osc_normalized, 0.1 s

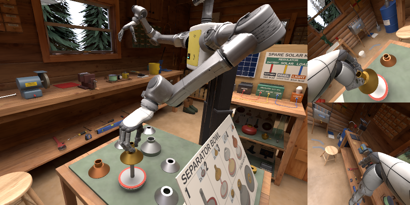R 565 -299 569, 1 0 -100, 100 0 1, 104, tips 9 -10 133, 25 112 135, 7 113 135, -11 113 131. L 535 579 184, 2 1 -100, -85 -52 -2, 15, tips 16 -33 134, 25 -65 136, 6 -63 135, -11 -59 131. Base. Camera 521 1078 525, -12 -94 -33, -99 12 2

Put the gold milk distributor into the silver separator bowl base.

[0.000, 0.000, 0.000, 0.000, 0.000, 0.000, -1.00, 0.000, 0.000, 0.000, 0.000, 0.000, 0.000, 0.000, 0.000, 0.000, 0.000, 0.000, 0.000, -0.002, 0.002, -0.045, 0.000, 0.000, 0.000, 0.99, 0.000, 0.000, 0.000, 0.000, 0.000, 0.000, 0.000, 0.000, 0.000, 0.000, 0.000, 0.000, 0.000, 0.000, 0.000]
